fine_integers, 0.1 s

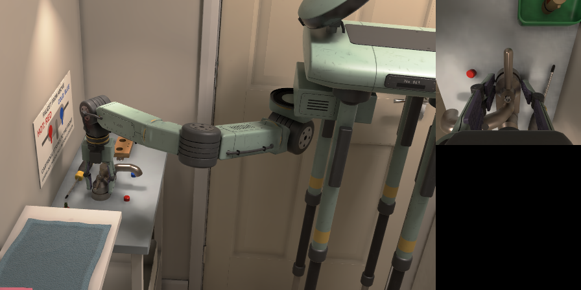R 760 84 41, 0 0 -100, 100 9 0, 52. Camera 331 1394 954, 6 -87 -49, -99 -10 6
76006,8426,4072,21194,23153,-46,5186

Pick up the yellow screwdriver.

76013,8418,4100,21204,23145,-35,5792
